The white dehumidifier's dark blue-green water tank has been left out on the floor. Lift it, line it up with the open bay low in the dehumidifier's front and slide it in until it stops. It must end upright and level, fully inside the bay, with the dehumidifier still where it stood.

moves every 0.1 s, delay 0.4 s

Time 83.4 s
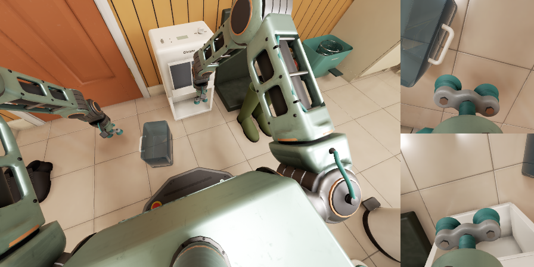C562 R502645377501600500406501466040e531533333 L393650328500600500406500466040e407531287

hold
L507504503500501500500
L518510507500503500500
L529516510500505500500
L536521513500506500500
L541524515500506500500
L542525515500507500500
L542524515500507500500
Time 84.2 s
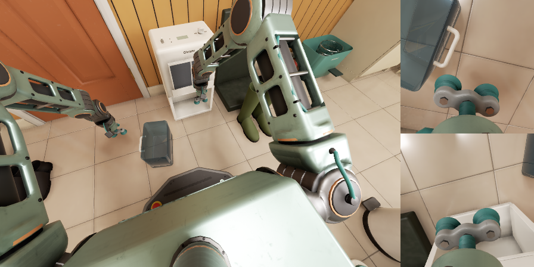C562 R502645377501600500406501466040e531533333 L398653330500600500405500469040e409533288

L542524515501507500500
L537521513501506500500
L530517511500505500500
L519511507500503500500
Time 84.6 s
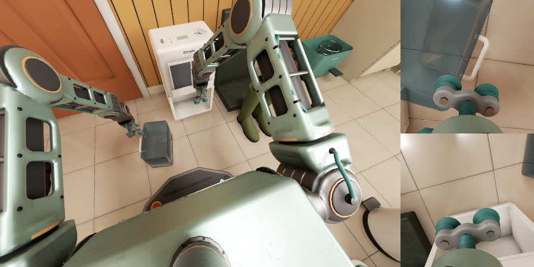C562 R502645377501600500406501466040e530533333 L416664337500600499402500479040e419542296

L508505503
hold
hold
L500514500
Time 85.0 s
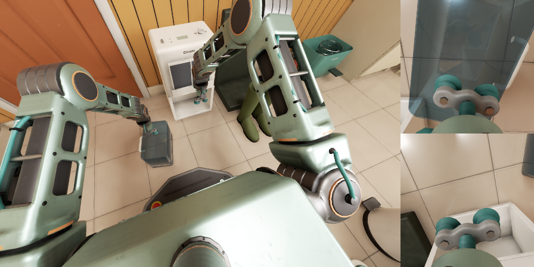C562 R502645377501600500406501466040e530533333 L431673342500600499401500487040e429552301

L500530500
L500542500
L499548501
L500552500
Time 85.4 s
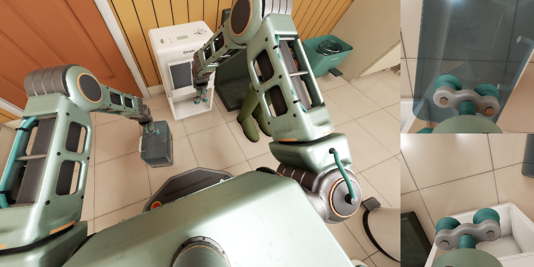C562 R502645377501600500406501466040e530533333 L432674343500600500401500487040e431553301

L500553500
L499552500
L500549500
L500542500
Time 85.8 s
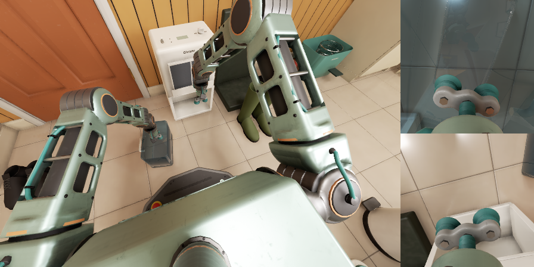C562 R502645377501600500406501466040e531533333 L432693343500600499401500487040e431569303

L500534500
L499524500
L499516500501500500460
L499510500
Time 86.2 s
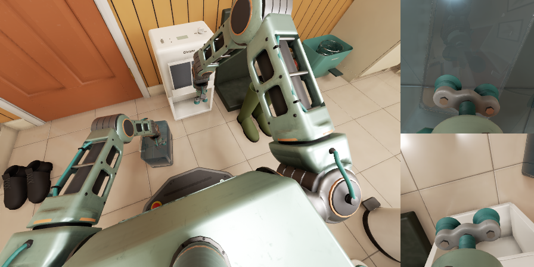C562 R502645377501600500406501466040e531533333 L432713343500600499401500487040e432594301

L500507500
hold
hold
L500500500
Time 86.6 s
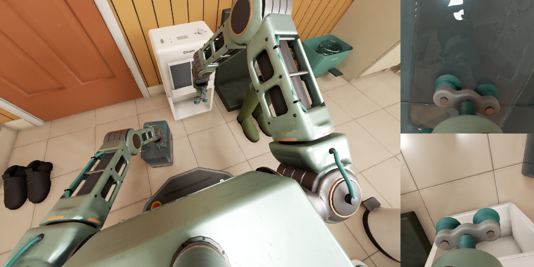C562 R502645377501600500406501466040e530533333 L432726343500600500401500487040e433608296

hold
hold
L500499500
L501492500
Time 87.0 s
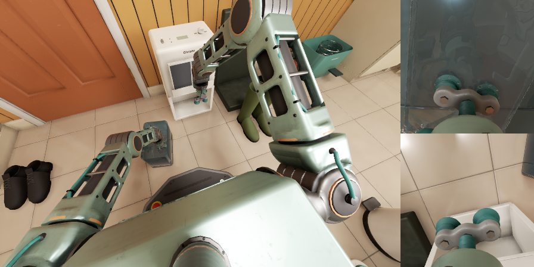C562 R502645377501600500406501466040e530533333 L432727343500600500401500487000e433611295

L501485500500497500500
L502481501500491500500
L505482500499484500500
L508488499499476500500
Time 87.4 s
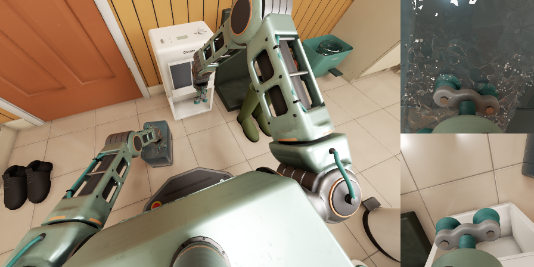C562 R502645377501600500406501466040e531533333 L432727343500600500401500487000e433611295

L510494499499470500500
L512498498499467500500
L513498497500467500500
L513498497500467500500
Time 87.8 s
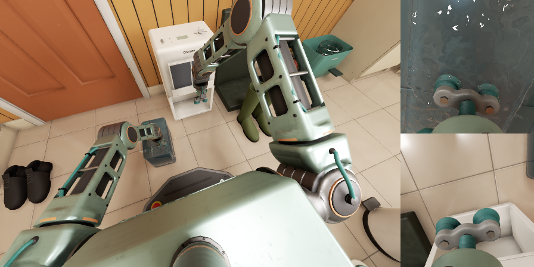C562 R502645377501600500406501466040e530533333 L434720343500600501405500468000e432602298

L514498496499466499500
L515499495500466499500
L515499495500467499500
L517499494500466499500
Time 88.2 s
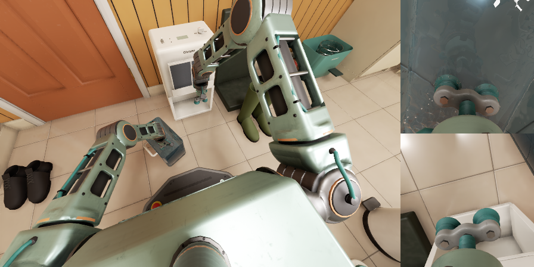C562 R502645377501600500406501466040e530533333 L439719342499600500433500425000e432601298

L518499494500466499500
L519498494500466500500
L520498495500466500500
L521499495500466499500
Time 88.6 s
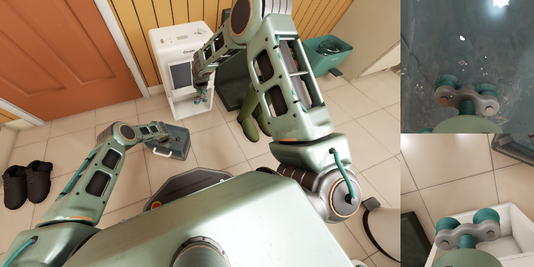C562 R502645377501600500406501466040e530533333 L446719339500600500482500402000e431603298

L522499495500466499500
L523498495500467499500
L523498496501467500500
L521501497501470500500
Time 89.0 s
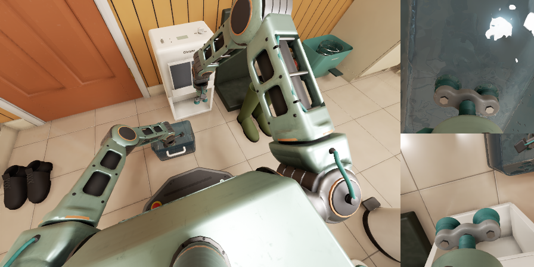C562 R502645377501600500406501466040e530533333 L455719337500600500536500407000e432606296

L518504498500476499500
L513508498500484499500
L507512499501490500500
L504512500
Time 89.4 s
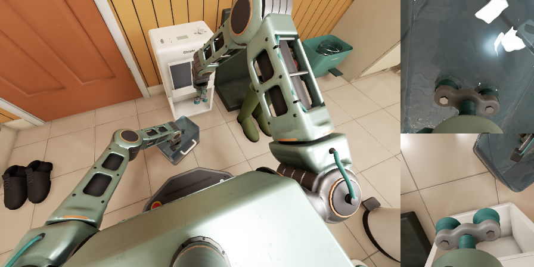C562 R502645377501600500406501466040e530533333 L465719335500600500578500437000e435610295

R500500499500500501500 L501510500
R502505494500502506500 L500505501
R505511488501505511500 L500502501501499500530
R507516483501506516500
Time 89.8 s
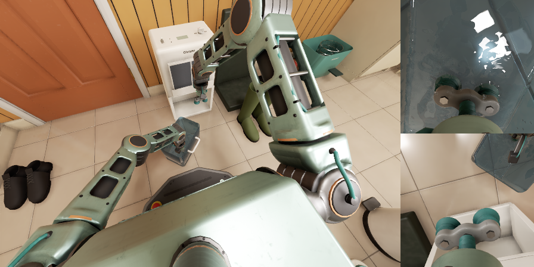C562 R502645377501600500406501466040e530533333 L469724334500600499590499457000e441616292

R507519480501507520500 L500498500
R508521478500508521500 L500491500
R509522477500508522500 L500482500
R509522476501509522500 L500470500
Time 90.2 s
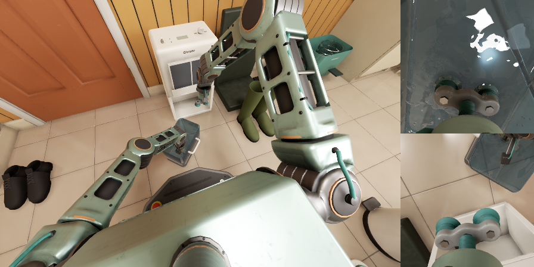C562 R503648375492600501405493469040e536533335 L469727334500600500590500457000e444619291

R509521476501509522500 L499461500
R509521477501508523500 L500453500499500500500
R509522477501508523500 L500450500
R509522477501508522500 L500449500
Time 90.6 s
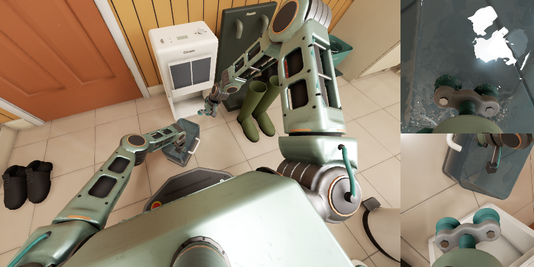C562 R507658364458591505410460481040e558540340 L470721334500600500591500457040e440615293

R509522477501508522500 L500448500
R508523479501509523500 L498449499
R507523482502509523500 L495451498
R504523487502508523500 L489457494
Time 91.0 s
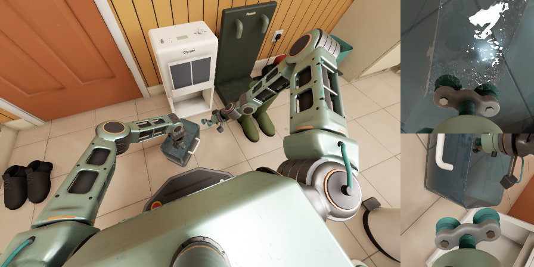C562 R510668353432572514427432491040e579558342 L469700334500600501590500457040e428602298

R502523491502508523500 L480463489
R499524496501508522500 L470470483
R496524499501507522500 L463475479
R492522501502507520500e487562471 L461478478
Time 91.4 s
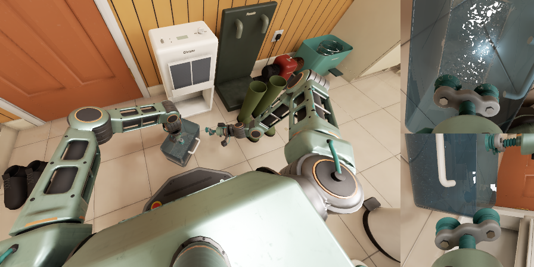C562 R513678345415545526453412498040e593584338 L468678333500600501590500457040e420587300

R488520503502506517500e487556468 L462480479e463476481
R485515504501504513500e487542473 L466483481e470478482
R484510505500503508500e489528481 L473487485
R489506504 L485494492
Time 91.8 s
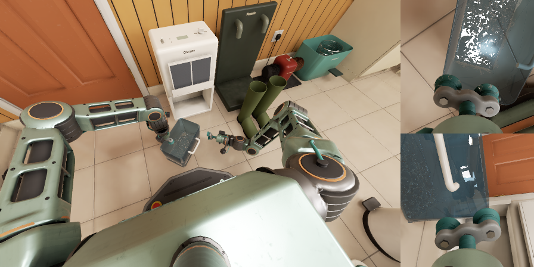C562 R513687344409519536480402501040e592612329 L456666327500600501590500457040e404576296

hold
L500500499
hold
hold
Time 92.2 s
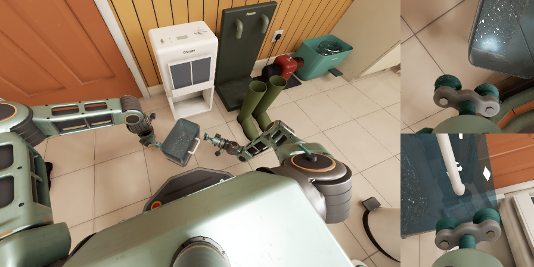C562 R507694346410500543500400500040e587631318 L441658319500600501590500457040e390568288

hold
hold
hold
hold
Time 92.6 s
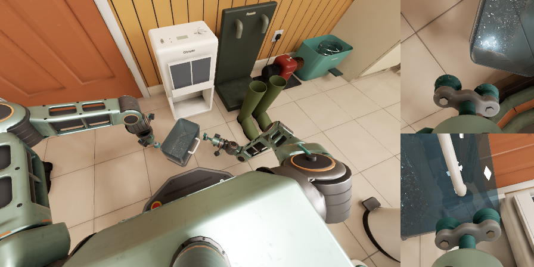C562 R507694346410500543500400500040e586631317 L441658318500600500590500457040e389567287

hold
hold
hold
hold
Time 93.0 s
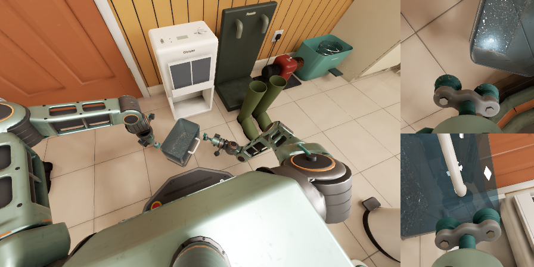C562 R507694346410500543500400500040e586631317 L441658318500600500590500457040e389567287

hold
hold
hold
hold
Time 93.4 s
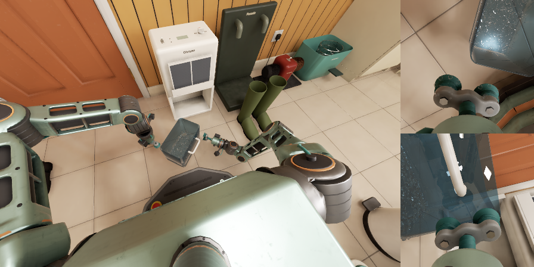C562 R506694346410500543500400500040e586631317 L441658318500600500590500457040e389567287

hold
hold
hold
hold
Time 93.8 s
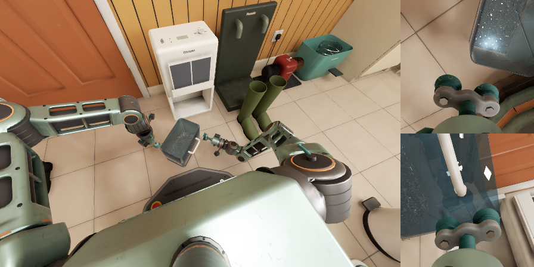C562 R506694346410500543500400500040e586631317 L441658318500600500590500457040e389567287

hold
hold
hold
hold
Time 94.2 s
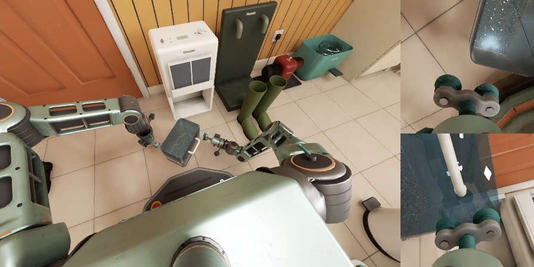C562 R506694346410500543500400500040e586631317 L441658318500600500590500457040e389567287

hold
hold
hold
hold
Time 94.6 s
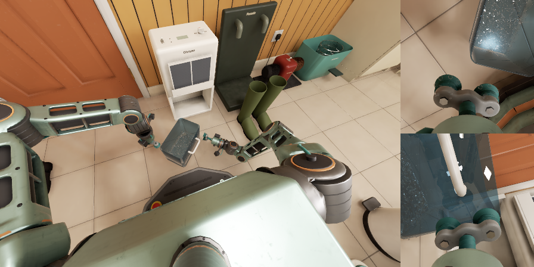C562 R506694346410500543500400500040e586631317 L441658318500600500590500457040e389567287

hold
R494500501
R488500503500500500460e496503498
R486499504
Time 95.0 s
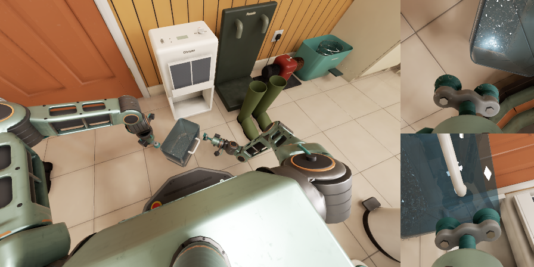C562 R506694346410500543500400500040e586631317 L441658318500600500590500457040e389567287

R486499504
R487500504
R490500504
R492499504
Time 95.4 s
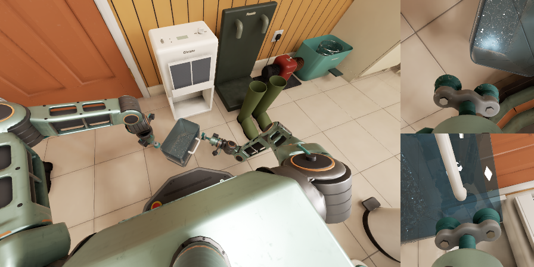C562 R503694347410500543500400500040e585632317 L441658318500600500590500457040e389568287

R494499503
hold
hold
hold
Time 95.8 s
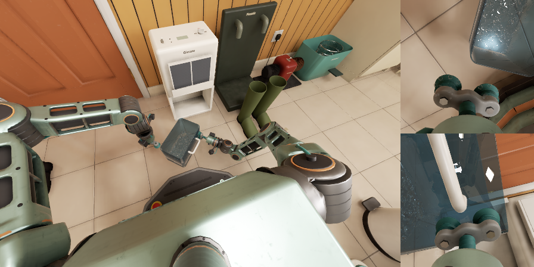C562 R498694349410500543500400500000e581633317 L441658318500600500590500457040e389568287

hold
hold
hold
hold
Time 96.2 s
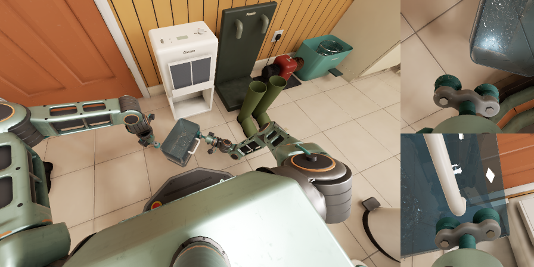C562 R497694349410500543500400500000e580633318 L441658318500600500590500457040e389568287

hold
hold
hold
hold
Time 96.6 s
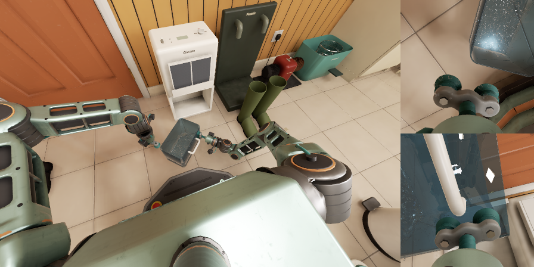C562 R497694349410500543500400500000e580633318 L441658318500600500590500457040e389568287

hold
R500492500
R500484500
R502477503500501502500
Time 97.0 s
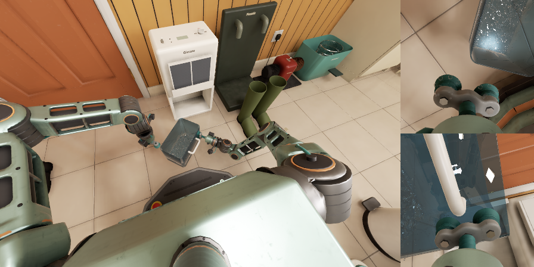C562 R497694349410500543500400500000e580633318 L441658318500600500590500457040e389568287

R505475507500503503500
R510479513500507503500
R516485520499511502500
R523492527499515502500
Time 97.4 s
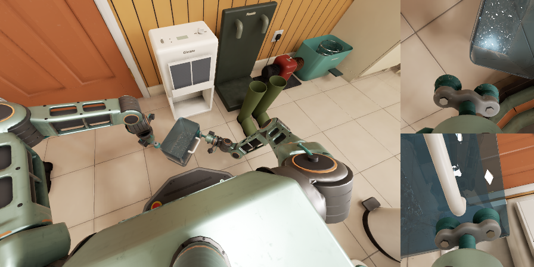C562 R497690349410502543497400500000e583630320 L441658318500600500590500457040e389568287

R527496533500517502500
R529499534500517502500
R530498534499517503500
R531499533499516503500
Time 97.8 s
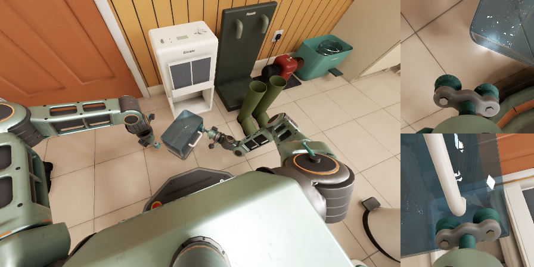C562 R502683355415502553498400500000e588624322 L441658318500600500590500457040e389568287

R529499531500515502500
R525499526500514502500e503505494
R519499520500511503500
R511498511
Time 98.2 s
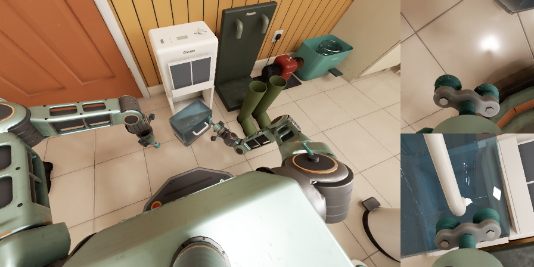C562 R516682372434501575498400500000e590625321 L441658318500600500590500457040e389568287

R504498503500501502500
hold
hold
R499499500501500503500
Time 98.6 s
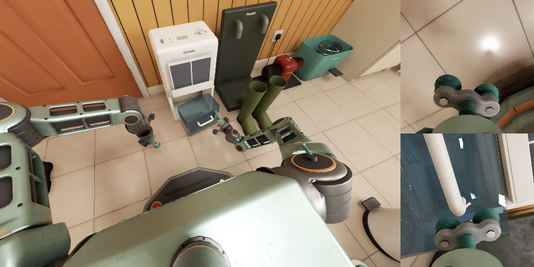C562 R526682382450501586499400500000e592626319 L441658318500600500590500457040e389568287

hold
hold
hold
hold
